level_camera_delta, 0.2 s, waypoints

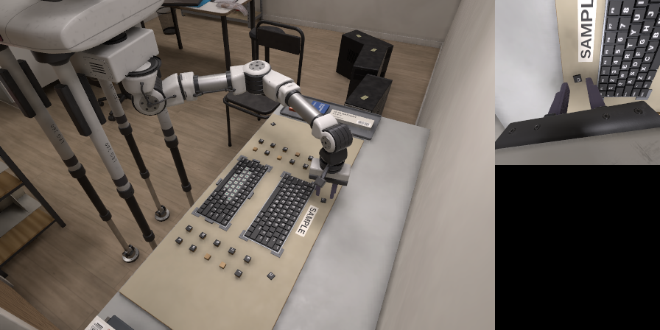R 208 756 615, 0 100 0, -95 0 31, 32. Base. Camera 807, -4 71 70, 100 5 0

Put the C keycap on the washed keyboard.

R500519500500500500500
